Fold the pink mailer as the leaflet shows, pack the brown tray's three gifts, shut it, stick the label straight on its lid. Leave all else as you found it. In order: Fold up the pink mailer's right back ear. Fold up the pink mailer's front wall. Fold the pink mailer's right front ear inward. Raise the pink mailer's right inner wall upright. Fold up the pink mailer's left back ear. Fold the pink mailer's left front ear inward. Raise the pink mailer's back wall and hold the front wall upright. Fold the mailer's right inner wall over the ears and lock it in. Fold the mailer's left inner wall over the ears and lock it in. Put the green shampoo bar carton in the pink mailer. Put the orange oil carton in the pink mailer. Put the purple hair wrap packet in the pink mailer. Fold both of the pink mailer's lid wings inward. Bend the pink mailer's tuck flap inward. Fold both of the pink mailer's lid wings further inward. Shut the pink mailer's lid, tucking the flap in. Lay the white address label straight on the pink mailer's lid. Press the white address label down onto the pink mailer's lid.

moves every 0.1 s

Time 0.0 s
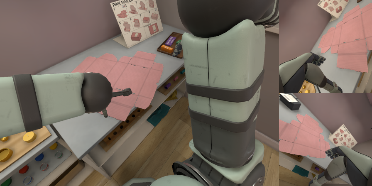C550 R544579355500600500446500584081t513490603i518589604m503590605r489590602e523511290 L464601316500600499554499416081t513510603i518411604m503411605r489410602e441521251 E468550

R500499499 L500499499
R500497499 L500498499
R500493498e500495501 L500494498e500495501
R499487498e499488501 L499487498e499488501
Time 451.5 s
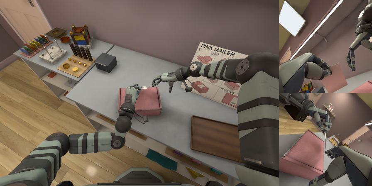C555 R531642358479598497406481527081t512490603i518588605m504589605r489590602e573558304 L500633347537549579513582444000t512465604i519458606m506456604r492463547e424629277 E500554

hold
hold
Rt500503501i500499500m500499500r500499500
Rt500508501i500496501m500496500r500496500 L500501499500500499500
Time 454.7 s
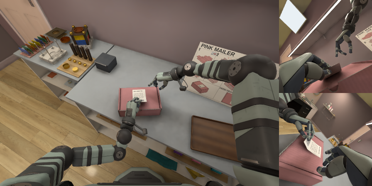C555 R525644360479598497406481527030t513524605i518587605m504546605r489547602e570561305 L500653341541547578515581443000t512465604i519457606m506456604r492463547e427637267 E500554

Rm500495500r500495500
Rt500504500r500496500
Rt500504500
Rt500504500
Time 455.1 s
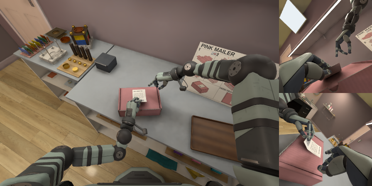C555 R525644360479598497406481527024t513528605i518587605m504542605r489542602e570561305 L500653341541547578515581443000t512465604i519457606m506456604r492463547e427637267 E500554

Rt500504500
Rt500504500 Li498509496m498509495
Rt500504500
Rt500504500 Lm499508496
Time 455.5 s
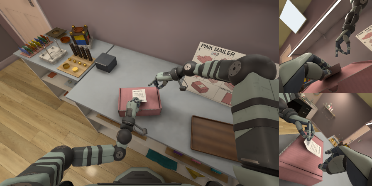C555 R525644360479598497406481527019t513533605i518587605m504542605r489542602e570561305 L500653341541547578515581443000t512465604i520458606m503456604r492463547e427637267 E500554

Rt500505500 Lm501506497
Rt500503499i500498501m500499500r500513500
Rt501511495i500492502m500496498r500516500
Rt499502500i500499500m499500500r500501500
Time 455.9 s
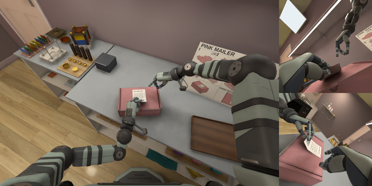C555 R525644360479598497406481527010t514539603i517582606m504541605r489554602e570561305 L500653341541547578515581443000t512464604i520457606m504456605r492463547e427637267 E500554

Ri500498500r500495500 Lm500508496
Ri500499499m500501500r500494500
Ri500497500r500495499
Ri500497500r500495500
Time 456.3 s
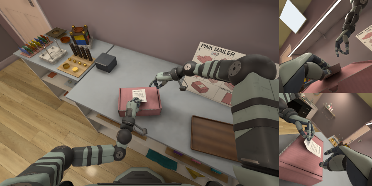C555 R525644360479598497406481527011t513538605i517581606m503542605r489546602e570561305 L500653341541547578515581443000t512465604i520457606m504456605r492463547e427637267 E500554

Ri500496500
hold
Ri500497500
Ri500497500
Ri500497500
Ri500497500
Ri500497500
Ri500497500
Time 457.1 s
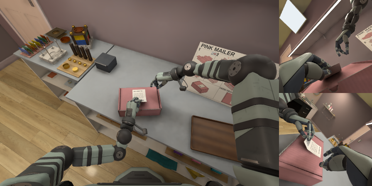C555 R525644360479598497406481527007t513538605i517573606m504542605r489543602e570561305 L500653341541547578515581443000t512465604i520457606m504456605r492463547e427637267 E500554

Ri500497500
Ri500497500
Ri500496500
Ri500496500 Lt502483492
Ri500496500
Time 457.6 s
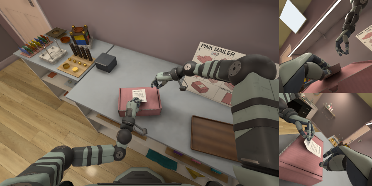C555 R525644360479598497406481527004t513538605i517568606m504542605r489543602e570561305 L500653341541547578515581443000t512465604i520457606m504456605r492463547e427637267 E500554

Ri500495500
R497500499i500495500
R493500499i500494500
R487501500i500494500
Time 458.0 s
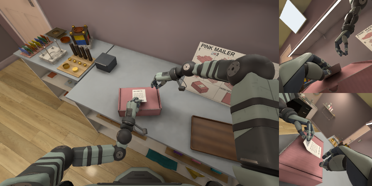C555 R523644360479598497406480527001t513538605i517561606m504542605r489543602e569561305 L500653341541547578515581443000t512465604i520458605m504456605r492463547e427637267 E500554

R481502501i500494500
R477502501500500501500i500493500
R476502501i500493500
R477502501i500493500
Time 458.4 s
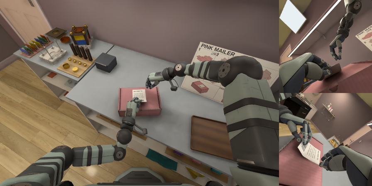C555 R514645361478598497406480527000t513538605i517553606m504542605r489543602e565563307 L500653341541547578515581443000t512465604i520458605m504456605r492463547e427637267 E500554

R478502501i500493500
R479503500i500493500
R482505500i500493499
R485507499t500501499i500494499
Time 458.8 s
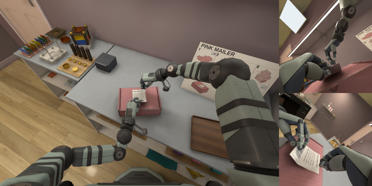C555 R506648362478598497406480527000t513537605i517546606m504542605r489543602e560565307 L500653341541547578515581443000t512465604i520458605m504456605r492463547e427637267 E500554

R487508499t500504498i500497498m500499499
R488508498i500498499
R489508498i500498499m500499500
R491508498m500499500
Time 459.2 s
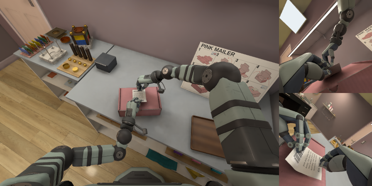C555 R501651362478598497406480527000t513538604i518547606m503542605r489543602e556569308 L500653341541547578515581443000t512465604i520458605m504456605r492463547e427637267 E500554

R494508498
R497507498
R499504499
R500502499
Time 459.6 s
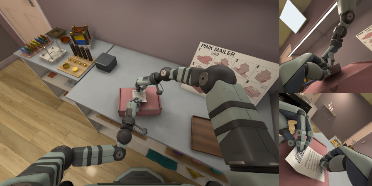C555 R500654361478598497406480527000t513538604i518547606m503542605r489543602e555572308 L500653341541547578515581443000t512465604i520458605m504456605r492463547e427637267 E500554

hold
hold
hold
R500501499
R500503499
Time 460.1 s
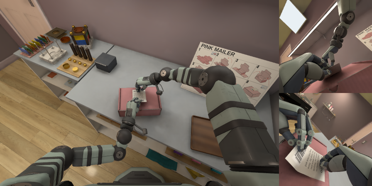C555 R500655362478598497406480527000t513538604i518547606m503541605r489542602e555572308 L500653341541547578515581443000t512465604i520458605m504456605r492463547e427637267 E500554

R501505498t500508497i500494498m500498499
R501505498t501518492i499489495m500496498
Rt503526486i499484493m501493497
Ri499484492
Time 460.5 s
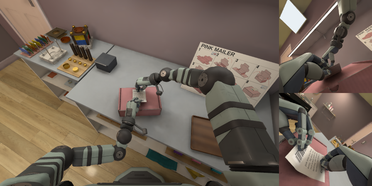C555 R500655362478597498406479527000t513541603i515547606m504540604r489543602e555573308 L500653341541547578515581443000t512465604i520458605m504456605r492463547e427637267 E500554

hold
R501505497
hold
hold
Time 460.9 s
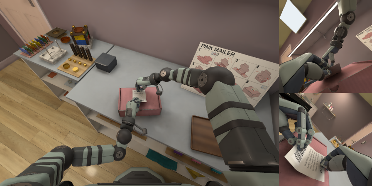C555 R500655362478597498406479527000t514541603i514547605m505539603r489542602e555573308 L500653341541547578515581443000t512465604i520458605m504456605r492463547e427637267 E500554

R502505497499500500500 L500498500t501487495i498507497m500506497
Rt502520489i503486494m499495498 Lt500496499i499502499m500502499
Rt501512494i503491497m498498500 L500497501t500501500i500499500m500499500
Rt500503498i503496499m498500501 L500497502
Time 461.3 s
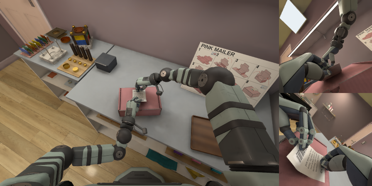C555 R500655362477597498406479527000t513542603i517547606m503539603r489543602e555574309 L500652342541547578515581443000t511466604i520457606m504455605r492463547e427636268 E500554

R502505498t500498499i501498499m499501501 L500497502t500501500i500499500m500499500
L500497502i500499500m500499500
Rt500499499 L500497502t500503500i500497500m500497500
L500497502t500508499i500489500m500493500r500501502
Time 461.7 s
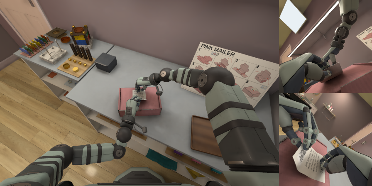C555 R499655362477597498406479527000t513539602i518547605m503539603r489542602e555574309 L500651343541547578515581443002t512468604i520454606m504453605r492463547e427636269 E500554

Ri500499500 L500497501t501513499i500488499m501490500r500501504
L500497501t501516499i500488500m501488501r500501504
Ri500498500 L500497501t501515499r500501505
Rt499501500 L500498501t501512499i500496500r500501504
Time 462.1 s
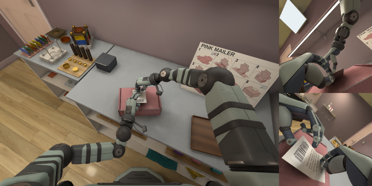C555 R500655362477597498406479527000t513539602i518547606m503539603r489542602e555574309 L500650343541547578515581443030t512484603i520442605m505441606r492465552e426635269 E500554

Lt502507500r500501504
L501499499r500501503
Rt499501500 Lt502500501
Lt502498501
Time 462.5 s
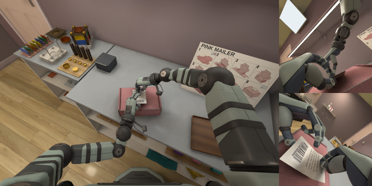C555 R500655362477597498406479527000t513539603i518547606m503539603r489542602e555574309 L500650343541547578515581443035t512488603i520441605m505440606r492466555e426635269 E500554

Ri499498499 Lt503496501
Lt503496501
Lt502496501
Ri500497499 Lt499496500
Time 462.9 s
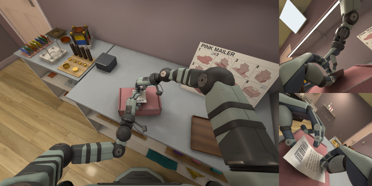C555 R499655362477597498406479527000t513539603i517547606m503539603r489542602e555574309 L500650343541547578515581443031t514484605i520441605m505440606r492466555e426635269 E500554

hold
hold
hold
Rt499502500
L500500498
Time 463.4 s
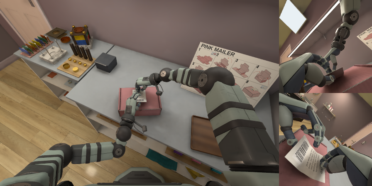C555 R499655362477597498406479527000t513539603i518547606m503539603r489542602e555574309 L500650343541547578515581443029t513482604i520441605m505440606r492466555e426635269 E500554

L500499497
Rt500506498i499495498m500500501 L499499495
Rt501516493i499489495m501497499 L499499493
Rt503524487i499484493m501494498 L499499492
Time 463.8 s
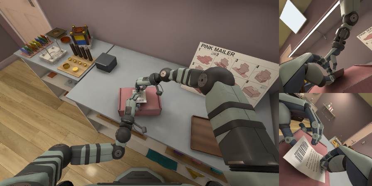C555 R499655362477597498406479527000t513541603i517547605m503539603r489542602e555574309 L499649341541547578515581443029t513482604i520441605m505440606r492466555e425635269 E500554

Ri499484493 L499498491
R502505498m501495498 L498497490e497503492
L498497490e496504489
R503506498t503515491 L498498489e496504489
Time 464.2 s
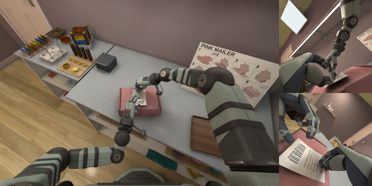C555 R499655362477597498406479527000t513550599i520540603m504538603r489542602e555574309 L498649337541547578515581443029t513482604i520441605m505440606r492466555e424637265 E500554

Ri496491495 L497498489e496503491
Rt502510494i496493496m500497499 L497498491e496502494
Rt500502498i498497499m499499500 L499499494e498501496
Rt501495501i502503503m499507504 L500499497
